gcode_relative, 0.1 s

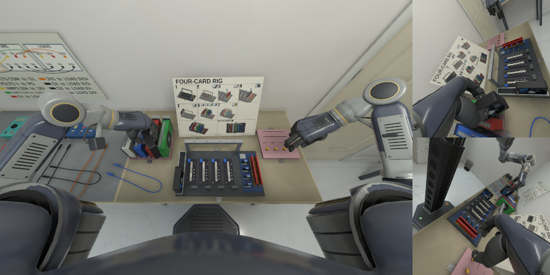R 346 -333 206, 1 0 -100, -18 98 0, 38, tips 15 20 124, 24 73 126, 7 73 126, -10 40 66, -21 39 60. L 367 211 220, -1 0 -100, -56 83 1, 20, tips 15 -30 124, 24 -65 125, 7 -65 125, -10 -42 56, -22 -41 51. Base. Head 0 57. Camera 102 0 646, 54 0 -84, 0 -100 0

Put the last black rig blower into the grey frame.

T1 G91 G1 X0.0 Y0.0 Z0.0 A0.0 B0.0 C0.0 S38.1
T2 G91 G1 X-0.9 Y-11.2 Z-0.7 A0.0 B0.1 C-4.2 S4.7
